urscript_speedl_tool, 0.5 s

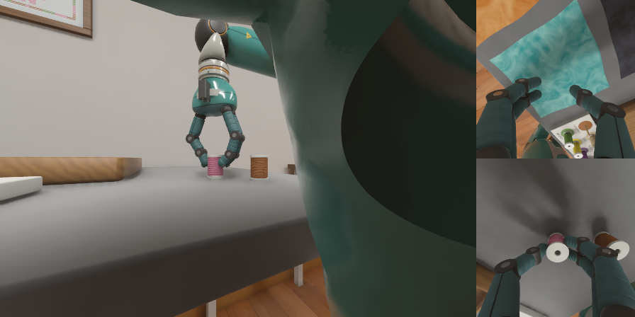R -46 1 307, 1 100 -1, 95 -1 -31, 23, tips 0 -20 145, 12 21 146, -12 21 146. L -651 -83 -56, 0 100 1, 14 -1 99, 43, tips 0 31 145, 12 -30 146, -12 -30 147. Base. Head -43 0. Camera 38, 0 0 100, 100 0 0

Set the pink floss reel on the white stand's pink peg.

speedl(in_tool([-0.001, -0.001, -0.035, 0.00, 0.00, 0.00]), a=5) # right
rq_move(237) # right
set_thumb([0.000, 0.000, 0.000]) # right
set_index([0.000, 0.000, 0.000]) # right
set_middle([0.000, 0.000, 0.000]) # right
speedl(in_tool([0.000, 0.000, 0.000, 0.00, 0.00, 0.00]), a=5) # left
rq_move(167) # left
set_thumb([0.000, 0.000, 0.000]) # left
set_index([0.000, 0.000, 0.000]) # left
set_middle([0.000, 0.000, 0.000]) # left
set_base([0.000, 0.000, 0.000])
set_head([0.00, 0.00])
